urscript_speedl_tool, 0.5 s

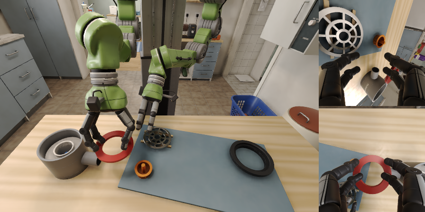R -115 309 239, 4 92 -39, -100 1 -7, 53, tips 18 -34 147, 18 34 147, -18 29 146, -18 -29 146. L -39 366 352, -21 71 -67, 3 -68 -74, 52, tips 19 34 146, 18 -34 146, -18 -35 146, -18 34 146. Base. Camera 468, 2 61 79, 100 -3 0

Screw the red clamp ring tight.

speedl(in_tool([-0.053, 0.235, -0.022, -0.07, 0.00, 0.17]), a=5) # right
rq_move(148) # right
set_thumb([0.000, 0.000, 0.000]) # right
set_index([0.000, 0.000, 0.000]) # right
set_middle([0.000, 0.002, -0.001]) # right
set_ring([0.000, -0.002, -0.001]) # right
speedl(in_tool([-0.198, 0.036, 0.087, 0.00, -0.25, 0.25]), a=5) # left
rq_move(149) # left
set_thumb([0.000, 0.000, 0.000]) # left
set_index([0.000, 0.000, 0.000]) # left
set_middle([0.000, 0.000, 0.000]) # left
set_ring([0.000, 0.000, 0.000]) # left
set_base([0.000, 0.000, 0.000])
